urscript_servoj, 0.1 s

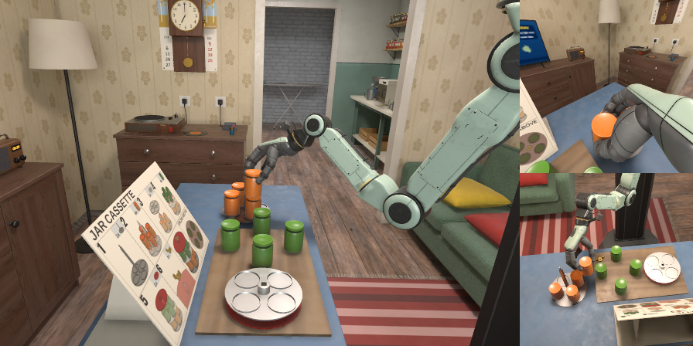R joints 42 19 108 16 -80 33, 614 -341 189, 49 30 -82, 52 -86 0, 49, tips 19 22 149, 31 88 150, 8 92 150, -13 50 69. Torso joints 664. Base. Camera 599 692 563, 0 -94 -33, -100 -1 2
servoj([0.7380, 0.3316, 1.8801, 0.2767, -1.3950, 0.5682])
rq_move(147)
set_thumb([0.019, 0.022, 0.149])
set_index([0.031, 0.088, 0.150])
set_middle([0.008, 0.092, 0.150])
set_ring([-0.013, 0.050, 0.069])
set_torso([0.664])
set_base([0.000, 0.000, 0.0000])

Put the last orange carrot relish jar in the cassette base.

servoj([0.7878, 0.3418, 1.8738, 0.2032, -1.3802, 0.6472])
rq_move(179)
set_thumb([0.022, 0.057, 0.139])
set_index([0.029, 0.071, 0.146])
set_middle([0.008, 0.074, 0.145])
set_ring([-0.013, 0.051, 0.068])
set_base([0.000, 0.000, 0.0001])
